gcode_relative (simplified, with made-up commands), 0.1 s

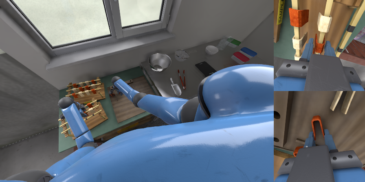R 593 -44 30, 1 0 -100, -81 -58 0, 30. L 461 291 133, 0 0 -100, -98 -19 0, 34. Base. Camera 93 -26 877, 47 -19 -86, -38 -92 0

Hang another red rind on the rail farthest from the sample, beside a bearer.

T1 G91 G1 X0.1 Y0.1 Z1.1 A0.0 B0.0 C0.0 S27.1
T2 G91 G1 X0.0 Y-0.4 Z1.1
